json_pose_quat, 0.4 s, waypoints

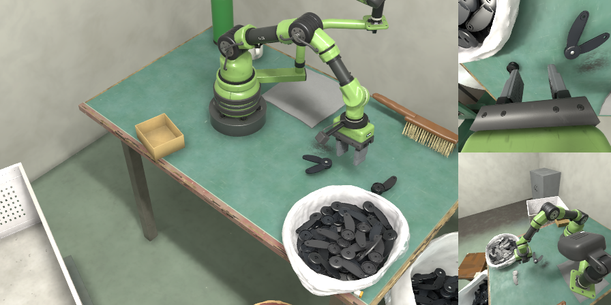R 278 289 100, 14 2 -99, -76 -64 -12, 46. Camera 1303 -21 1165, -70 -1 -71, 3 100 -4
{"arm": {"position": [0.278, 0.289, 0.100], "rotation": [0.040, -0.903, 0.424, -0.061], "gripper": 0.046}}

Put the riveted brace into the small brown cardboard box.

{"arm": {"position": [0.228, 0.228, 0.089], "rotation": [0.017, -0.872, 0.488, 0.026]}}
